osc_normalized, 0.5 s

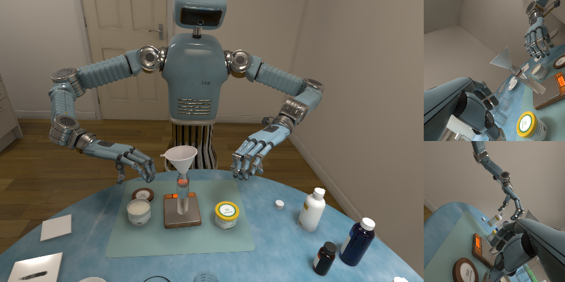R 528 -200 79, 25 22 -94, 15 95 27, 87, tips 16 37 127, 25 141 128, 7 141 127, -11 142 123, -28 144 107. L 601 139 158, 34 -9 -94, -53 80 -27, 84, tips 17 -39 127, 25 -139 127, 6 -139 127, -11 -140 122, -28 -142 106. Camera 1140 -59 572, -86 13 -50, 10 99 7

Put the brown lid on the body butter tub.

[0.000, 0.023, -0.048, -0.047, 0.059, 0.007, -0.61, 0.000, 0.000, 0.000, 0.000, 0.000, 0.000, 0.000, 0.000, 0.000, 0.000, 0.000, 0.000, 0.000, 0.000, 0.000, 0.000, -0.001, 0.000, 0.000, 0.000, -0.001, -0.55, 0.000, 0.000, 0.000, 0.000, 0.000, 0.000, 0.000, 0.000, 0.000, 0.000, 0.000, 0.000, 0.000, 0.000, 0.000]
